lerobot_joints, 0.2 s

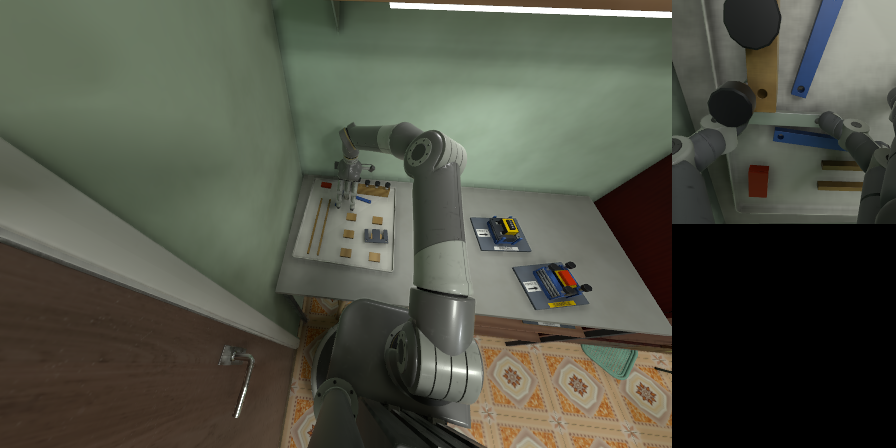R joints -5 66 35 67 -57 69 -159, 692 279 39, 0 0 -100, -100 -7 0, 67, tips 0 -46 176, 30 101 174, 0 44 178, -30 101 174. Torso joints 830. Base. Camera 7 173 835, 52 13 -85, 24 -97 0
{"j1.pos": -5.0, "j2.pos": 65.8, "j3.pos": 35.5, "j4.pos": 67.0, "j5.pos": -57.4, "j6.pos": 68.9, "j7.pos": -158.9, "grip.pos": 44, "thumb_x.pos": 0.0, "thumb_y.pos": -46.1, "thumb_z.pos": 175.7, "index_x.pos": 30.3, "index_y.pos": 101.1, "index_z.pos": 173.8, "middle_x.pos": 0.0, "middle_y.pos": 44.2, "middle_z.pos": 177.9, "ring_x.pos": -30.3, "ring_y.pos": 100.6, "ring_z.pos": 173.9, "t1.pos": 830.2, "forward.pos": 0.0, "left.pos": 0.0, "turn_left.pos": 0.0}

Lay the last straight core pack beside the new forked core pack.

{"j1.pos": -5.0, "j2.pos": 65.8, "j3.pos": 35.5, "j4.pos": 67.0, "j5.pos": -57.4, "j6.pos": 68.9, "j7.pos": -158.8, "grip.pos": 34, "thumb_x.pos": 0.0, "thumb_y.pos": -28.1, "thumb_z.pos": 172.6, "index_x.pos": 30.3, "index_y.pos": 97.9, "index_z.pos": 175.7, "middle_x.pos": 0.0, "middle_y.pos": 15.2, "middle_z.pos": 170.9, "ring_x.pos": -30.3, "ring_y.pos": 97.5, "ring_z.pos": 174.9, "t1.pos": 830.2, "forward.pos": 0.1, "left.pos": 0.0, "turn_left.pos": 0.0}
